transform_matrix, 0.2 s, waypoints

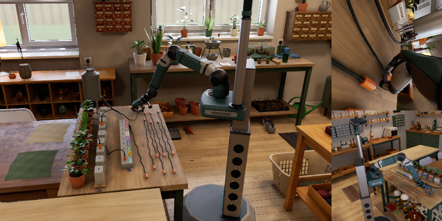R 659 -231 0, 11 -44 -89, 98 17 4, 5, tips 18 32 106, 18 61 108, 6 43 74. Base. Camera -10 1789 909, 20 -90 -39, -98 -22 1
matrix: -0.134 0.985 0.111 0.659 0.880 0.170 -0.443 -0.231 -0.455 0.038 -0.890 0.000; gripper: 0.005; thumb: 0.018 0.032 0.106; index: 0.018 0.061 0.108; middle: 0.006 0.043 0.074
base: 0.000 0.000 0.000

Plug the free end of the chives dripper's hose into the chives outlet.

matrix: -0.132 0.985 0.108 0.659 0.884 0.166 -0.437 -0.231 -0.449 0.038 -0.893 -0.001; thumb: 0.018 0.032 0.107; middle: 0.006 0.043 0.075
